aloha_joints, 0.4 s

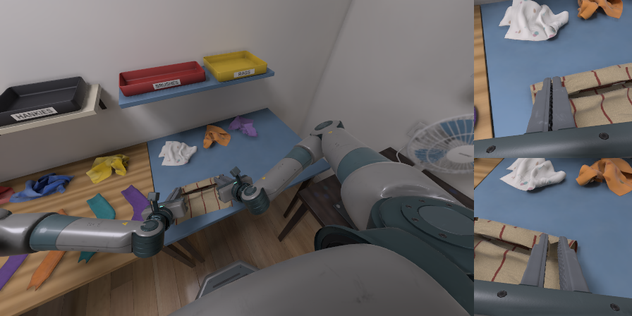R joints 64 39 -114 139 -10 -87 108, 512 -105 63, 80 23 -56, 19 -97 -14, 16. L joints 69 32 -118 136 -8 -88 112, 521 70 62, 79 -26 -56, -22 -97 14, 2. Torso joints 709. Base. Head -23 49. Camera 127 -30 651, 60 -25 -76, -38 -92 0
[1.211, 0.567, -2.064, 2.381, -0.131, -1.530, 1.955, 0.01, 1.123, 0.681, -1.987, 2.427, -0.179, -1.511, 1.877, 0.12, 0.709, 0.000, 0.000, 0.000, -0.395, 0.858]

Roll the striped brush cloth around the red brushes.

[1.211, 0.567, -2.063, 2.380, -0.131, -1.529, 1.954, 0.00, 1.152, 0.686, -1.953, 2.461, -0.043, -1.514, 1.873, 0.13, 0.709, 0.000, 0.000, 0.000, -0.395, 0.858]
